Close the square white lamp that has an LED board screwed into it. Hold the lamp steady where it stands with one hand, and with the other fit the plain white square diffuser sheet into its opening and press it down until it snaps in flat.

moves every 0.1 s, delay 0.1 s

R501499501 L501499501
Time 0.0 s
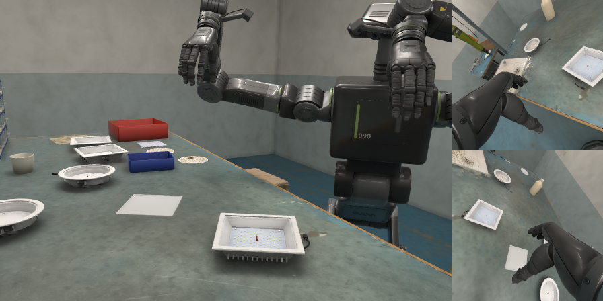C512 R487506489500600500468500405096t515488623i521606624m504606625r487607622l472604602e490513567 L585518432500600500532500595096t515512623i521394624m504394625r487393622l472396602e670490443

R502496501 L502497501
R502491502e500496499 L502491502e496501499
R502483502499500501500e500490499 L502483502e495499499
R502477503e500484498 L502477502499500501500e494495500
R502473502e500480497 L502473502e494490502
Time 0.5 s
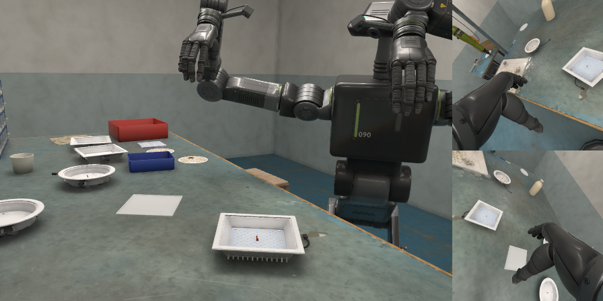C512 R487502490500600499468499405096t515488623i521606624m504606625r487607622l472604602e490509566 L585513432500600500531500595096t515512623i521394624m504394625r487393622l472396602e668489443

R502471502e501476497 L502472502e494487504
R502476501e501479499 L501476501e495486504
R501478500e501480500 L501479500e496486504
R501478499e501480500 L501479500e496485504
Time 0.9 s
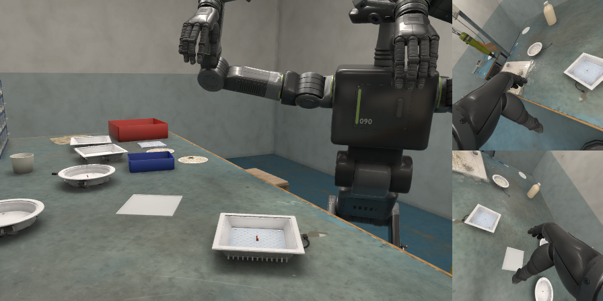C512 R487492491500600499468499405096t515488623i521606624m504606625r487607622l472604602e490500565 L586503433500600499532501595096t515512623i521394624m504394625r487393622l472396602e667483445

R501477500e501479500 L501478500e496484504
R502477501e501478501 L502477500e497483504
R502475500e501477500 L502475500e496482504
R502475500e501477500 L501476500e496483504
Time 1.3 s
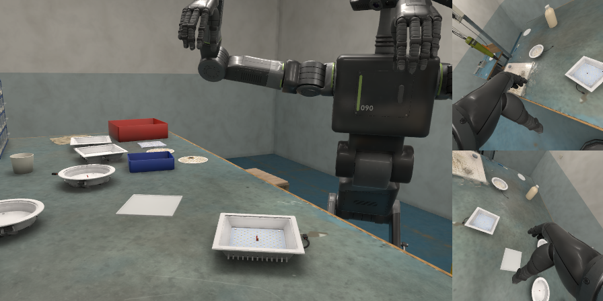C512 R487483490500600499468499405096t515488623i521606624m504606625r487607622l472604602e490491565 L586494432500600499531501595096t515512623i521394624m504394625r487393622l472396602e666477446

R501477500e501479499 L501478500e495483503
R501477500e501479499 L501478500e496484503
R501477499e501480498 L501477500500500500500e495485503
R501480500500500500500e501482498 L501481500e495487502
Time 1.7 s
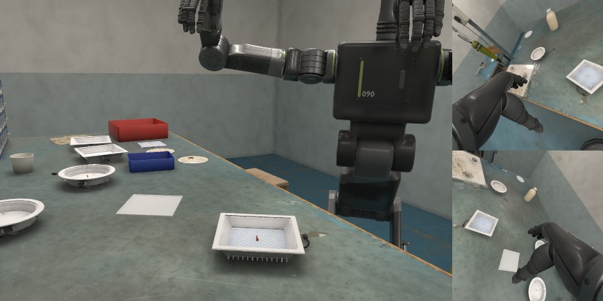C512 R487474490500600499468499405096t515488623i521606624m504606625r487607622l472604602e491482564 L585485432500600499531501595096t515512623i521394624m504394625r487393622l472396602e665470447

R501481500e500484497 L502482500e495488502
R502481500e500485496 L502481500500500500500e495489501
R502482500e500484497 L501482500e494490501
R502486500e500487499 L501486500e494494500
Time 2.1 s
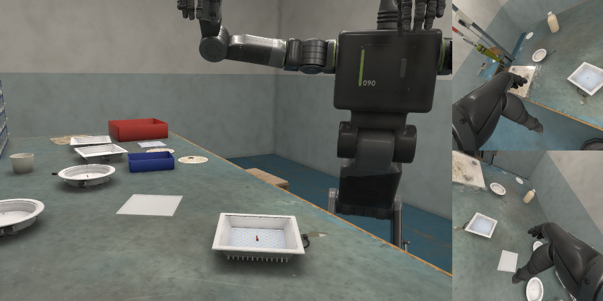C512 R487466490500600499468500405096t515488623i521606624m504606625r487607622l472604602e491476563 L585478432500600500532500595096t515512623i521394624m504394625r487393622l472396602e663466448

R501492500500500500500e500495498 Le494502499
hold
hold
hold
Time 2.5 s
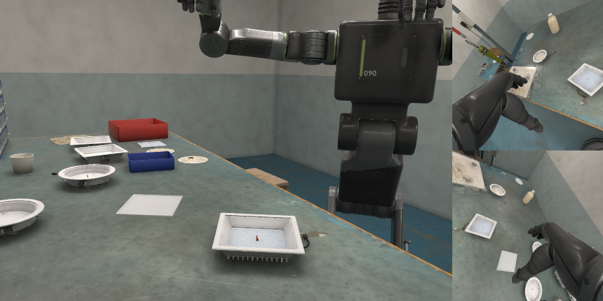C512 R486464489500600500468500405096t515488623i521606624m504606625r487607622l472604602e491475562 L585476432500600500532500595096t515512623i521394624m504394625r487393622l472396602e662467448

L502497501500500500500
hold
R501501500500499500500t500504501i500497501m500496500r500496500l500497502 L501499501t500497501i500503501m500504500r500504500l500503502
R497512499500497500500t500509501i500491501m500491500r500491500l500493504 L501500501t500491501i500509501m500509500r500510500l500507504
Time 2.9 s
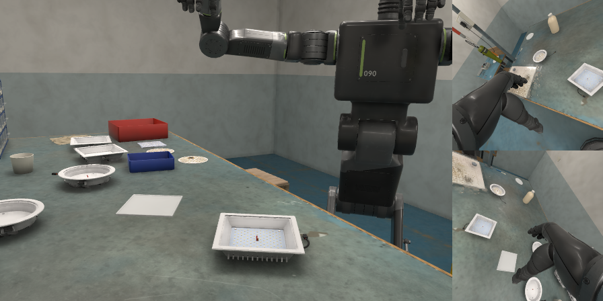C512 R487464489500600500468500405096t515488623i521606624m504606625r487607622l472604602e491475562 L585475432500600500532500595096t515512623i521394624m504394625r487393622l472396602e662466448

R492525499500495500500t500507502i500496501m500498500r500495500l500496502 L500502501500501501500t500488501i500511501m500512500r500512500l500509505e503497500
R487538498500493500500t500501500m500499500r500497500 L499503502499502501500t500489500i500512500m500512500r500512500l501509504e506496500
R485546497500492500500t500503500i500497500m500496500r500497500l500498501 L499504502499502502500t500489500i500511500m500512500r500512500l501510504e505496500
R484550497500491500500m500495500r500496500 L500505502499502502500t500488500i500511500m500512500r500512500l500509502e507499499
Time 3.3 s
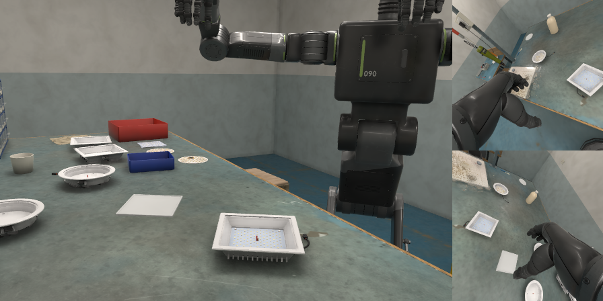C512 R482476488500600500476500403092t515494625i521601625m504602625r488600622l472597606e491479571 L585477432499600499533501594076t515499624i521408625m504407625r488407622l472406607e664465448

R484551496499490500500t500504500m500495500 L500505502499502502500t500486500i500512500m500512500r500512500l500510501e506499499
R484550496499490500500t500515501i500494501m500496500r500498500 L500505501498502501500t500488500i500511500m500512500r500512500l500512500e504496500
R483551496499491500500t500499500i500501500m500499500 L500506501499502501500t500489500i500512500m500512500r500512500l500511500e504497500
R482551496499491501500t500498500i500501500 L499505501499502502500t500491500i500512500m500512500r500512500l500512500
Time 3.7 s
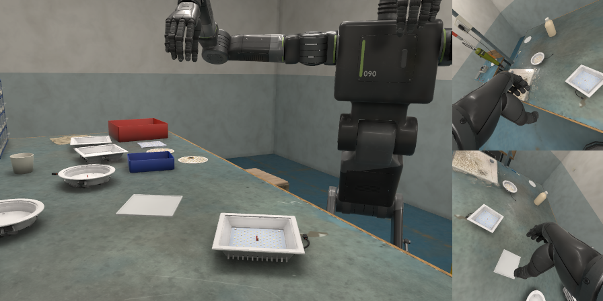C512 R475497486501600500489500401075t515504625i521593626m504595625r488596622l472597606e492481579 L584479432497600497536503593047t515484624i521422626m504422625r488422622l473420609e666465447

R483551496499491501500t500493499i500502499m500501500 L499505502499502502500t500491500i500506500m500505500r500505500l500505500
R483552496500491500500m500499500 L499506502499502501500t500497500i500505500m500505500r500504500l500505500
R483551496500491500500m500499500 L499505501499502501500t500497500m500502500
R484551496499490500500 L499505501499503502500t500495499i500505499m500503499
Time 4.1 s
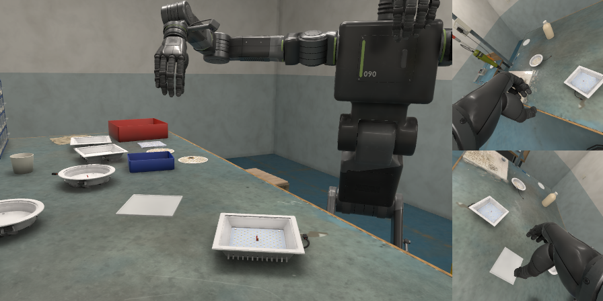C512 R468518485501600500502500400081t515499625i521595625m504595625r488596622l472597606e492483579 L583482433495600496538505592030t515476624i521431626m504431625r488431622l472429609e667466447

R484551496499490501500 L500505501499503502500t499500500i500501500m500501500
R485551496500490501500 L500505502499502501500t500499500i500499500
R486550497500491501500 L499505502498502501500i500498500
R486552497500491500500 L499505502498502502500i500499500
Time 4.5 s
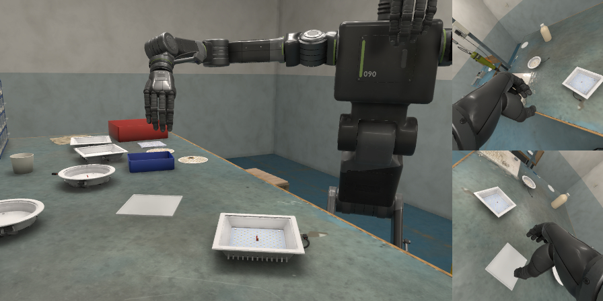C512 R461539483500600499516499401082t515498624i521595625m504595625r488596622l472597606e491488573 L582484433494600495541507591026t515474624i521433625m504433625r488432622l472430609e668469446

R486553497499491500500e500521473 L499505502499502502500
R488552497499491501500 L500505502499502501500
R489551497499493501500 L500506501499502501500
R491553498500496501500 L500506501499502502500
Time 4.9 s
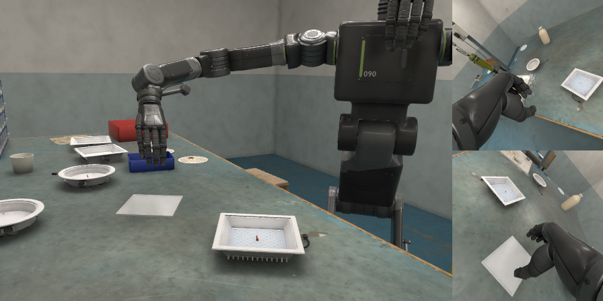C512 R455561481501600499528499404082t515498624i521595625m504595625r488596622l472597606e492498561 L581487433491599493544510589026t515474624i521432625m504433625r488432622l472430609e669471446

R494550499 L500505502499502502500
R497539500 L500503502
R499525500 L500502502
R501511501
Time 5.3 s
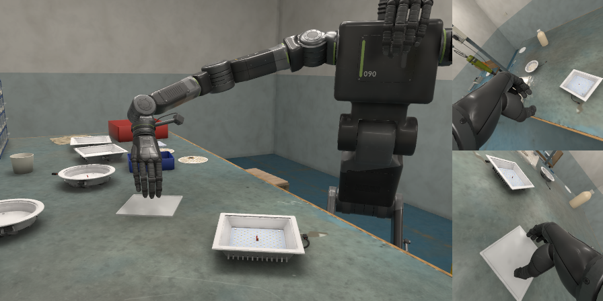C512 R452580481501600499530499405082t515498624i521595625m504595625r488596622l472597606e495507552 L580489433489599492545512588026t515474624i521432625m504433625r488432622l472430609e670473445

L501499501499501500500
hold
R501498500
hold
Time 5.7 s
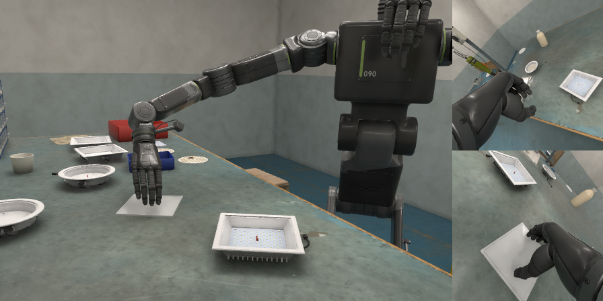C512 R452582481500600499530499405082t515498624i521595625m504595625r488596622l472597606e496508552 L580489434489599492546512588026t515474624i521432625m504433625r488432622l472430609e670473445

hold
hold
L502499501
hold
R502496501 L503498502
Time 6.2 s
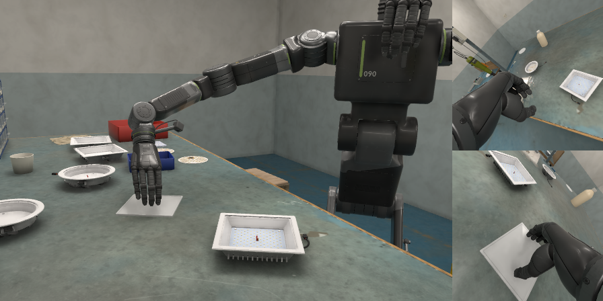C512 R452582481500600499530499405082t515498624i521595625m504595625r488596622l472597606e496508552 L580489433489599492546512588026t515474624i521432625m504433625r488432622l472430609e670473445

R503496501 L503498502
hold
hold
hold
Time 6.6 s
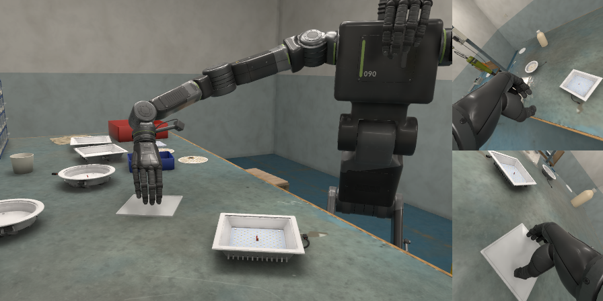C512 R453581481500600499530499405082t515498624i521595625m504595625r488596622l472597606e495508553 L580489434489599492546512588026t515474624i521432625m504433625r488432622l472430609e670473445

R501501501
R502507500
R502511500 L502499501
R502510500
R504506503
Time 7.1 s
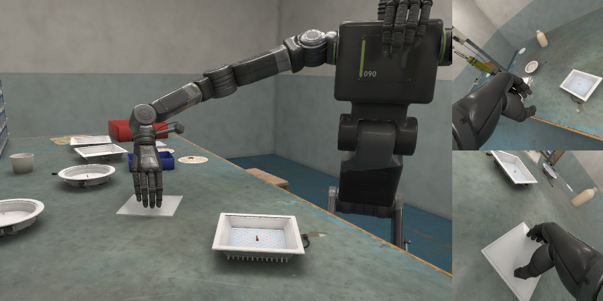C512 R453585480500600499530499405082t515498624i521595625m504595625r488596622l472597606e496510550 L580489434489599492546512588026t515474624i521432625m504433625r488432622l472430609e670473445

R511503508500502500500
R520503516500504500500m500501500
R530502525500507500500
R537502531500508499500
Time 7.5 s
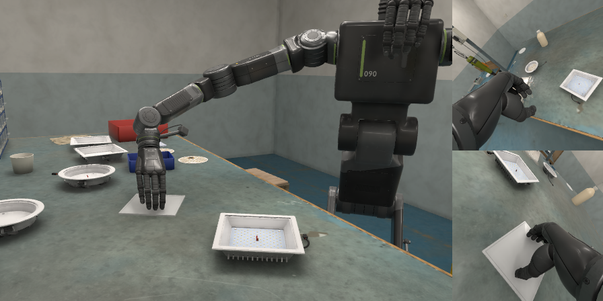C512 R459585485499600498525499403082t512498624i521595625m504595625r488596622l472597606e494506563 L580489434489599492546512588026t515474624i521432625m504433625r488432622l472430609e670473445

R541502533500509499500t504501500
R542502533500509499500
R542502532500509499500t505500500
R542502533500509499500
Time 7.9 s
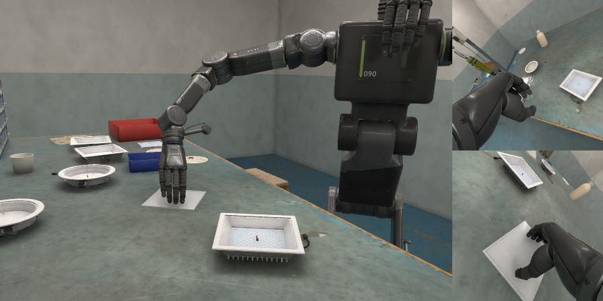C512 R472585496499600498514499401082t513499624i521595625m504596625r488596622l472597606e493493580 L580489434489599492546512588026t515474624i521432625m504433625r488432622l472430609e670473445

R542503533500509499500t505500501m501499501
R541503533501510499500
R536503528500508499500t505500501
R525503516500504498500
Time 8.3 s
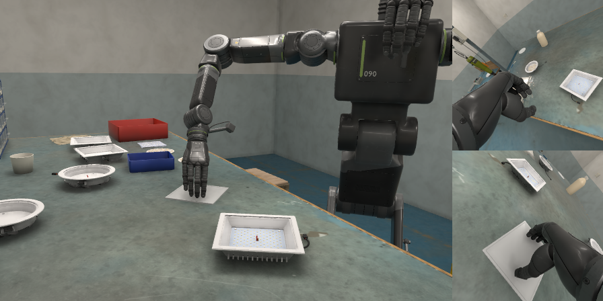C512 R486585508499600499501499400082t515499625i521595625m504597625r488596622l472597606e494480586 L581489434489599492546512588026t515474624i521432625m504433625r488432622l472430609e670473445

R513503506m500498500
Rt501504501i500498501m500499500
Rt500512501i500494501m500498500
Rt500520501i500490501m500496500
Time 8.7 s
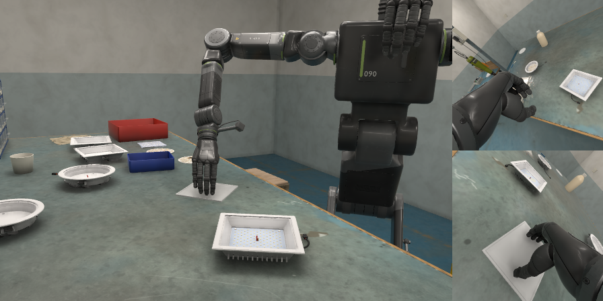C512 R490585511500600499500499400082t516498625i521594626m504595625r488596622l472597606e494479586 L580489434489599492546512588026t515474624i521432625m504433625r488432622l472430609e670473445

Rt500528500i500487500m500494500
R506502501
R508501502t501518499i500497500
R510499501498501500500t500490498i500510499m500502500r500497500l500497501
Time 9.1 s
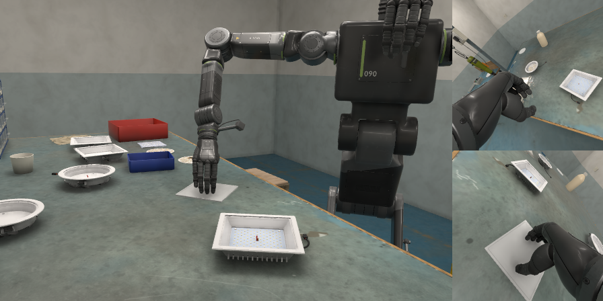C512 R490585512500600500500500400056t514514626i521581626m504590625r488596622l472597606e494478586 L581489434489599492546512588026t515474624i521432625m504433625r488432622l472430609e670473445

R514502505t501478498i500514499m500505500r499500500l501500500
R500499499501500500500t501474498r500501500
Rt501480498l500502499
Rt500493499
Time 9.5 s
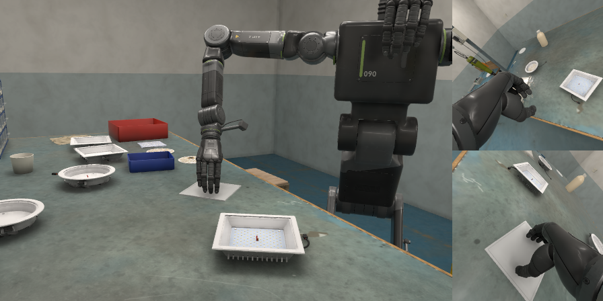C512 R491585513500600500500500400083t515496624i521594625m504594625r487595622l473597606e494477586 L581489434489599492546512588026t515474624i521432625m504433625r488432622l472430609e670473445

Rt500503501
Rt500507501
R502499499499500501500t500506501
R502500500
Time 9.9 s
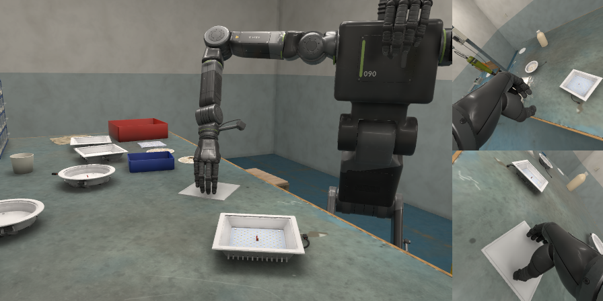C512 R491585512500600500499500400084t515496624i521595625m504595625r488596622l473594607e494477586 L580489434489599492546512588026t515474624i521432625m504433625r488432622l472430609e670473445

R502502500498500501500
R505503502
R508503505t500501500
R511503508
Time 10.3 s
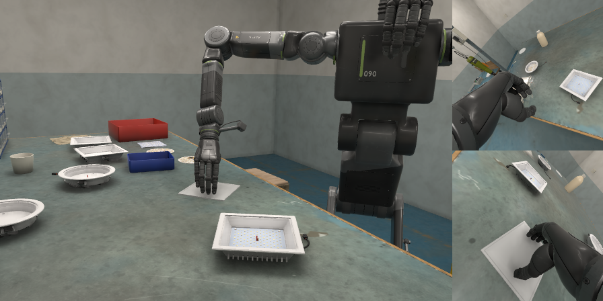C512 R491585513499600498500498400082t514498624i521595625m504595625r488596622l473594607e494477586 L581489434489599492546512588026t515474624i521432625m504433625r488432622l472430609e670473445

R515503511
R519502513500501500500
R523503515500503500500t504500501
R527503518500505500500
